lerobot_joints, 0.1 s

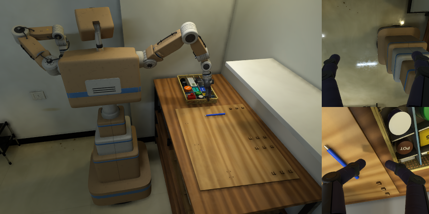R joints 27 137 -96 109 -30 12 105, -61 -684 77, -18 -17 -97, 85 -53 -6, 34, tips 0 -26 146, 0 25 147. L joints 127 44 -102 131 -83 26 -94, 306 270 165, 0 0 -100, 0 -100 0, 126, tips 0 75 146, 0 -74 147. Torso joints 416. Base. Camera -1161 -133 882, 78 -15 -60, -18 -98 1
{"right_j1.pos": 27.5, "right_j2.pos": 137.2, "right_j3.pos": -96.0, "right_j4.pos": 109.0, "right_j5.pos": -30.2, "right_j6.pos": 12.1, "right_j7.pos": 104.8, "right_grip.pos": 27, "right_thumb_x.pos": 0.0, "right_thumb_y.pos": -25.7, "right_thumb_z.pos": 146.1, "right_index_x.pos": 0.0, "right_index_y.pos": 25.3, "right_index_z.pos": 146.5, "left_j1.pos": 126.8, "left_j2.pos": 44.0, "left_j3.pos": -101.9, "left_j4.pos": 130.5, "left_j5.pos": -83.4, "left_j6.pos": 26.4, "left_j7.pos": -94.3, "left_grip.pos": 100, "left_thumb_x.pos": 0.0, "left_thumb_y.pos": 74.6, "left_thumb_z.pos": 146.0, "left_index_x.pos": 0.0, "left_index_y.pos": -74.0, "left_index_z.pos": 146.6, "t1.pos": 415.5, "forward.pos": 0.0, "left.pos": 0.0, "turn_left.pos": 0.0}

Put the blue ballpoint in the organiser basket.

{"right_j1.pos": 32.7, "right_j2.pos": 139.2, "right_j3.pos": -109.9, "right_j4.pos": 104.5, "right_j5.pos": -21.4, "right_j6.pos": 19.2, "right_j7.pos": 83.8, "right_grip.pos": 27, "right_thumb_x.pos": 0.0, "right_thumb_y.pos": -25.3, "right_thumb_z.pos": 146.1, "right_index_x.pos": 0.0, "right_index_y.pos": 25.4, "right_index_z.pos": 146.4, "left_j1.pos": 126.8, "left_j2.pos": 44.0, "left_j3.pos": -101.9, "left_j4.pos": 130.4, "left_j5.pos": -83.4, "left_j6.pos": 26.4, "left_j7.pos": -94.4, "left_grip.pos": 100, "left_thumb_x.pos": 0.0, "left_thumb_y.pos": 74.6, "left_thumb_z.pos": 146.0, "left_index_x.pos": 0.0, "left_index_y.pos": -74.0, "left_index_z.pos": 146.6, "t1.pos": 415.5, "forward.pos": 0.1, "left.pos": 0.1, "turn_left.pos": 0.0}
